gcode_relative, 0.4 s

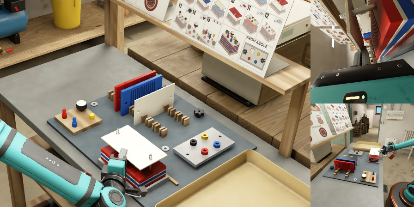R 502 -188 119, 80 60 0, 0 1 -100, 3. Base. Camera -331 -1087 1146, 60 56 -56, 71 -71 5

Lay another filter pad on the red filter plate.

G91 G1 X0.6 Y0.4 Z-6.3 A0.0 B0.0 C0.0 S0.0
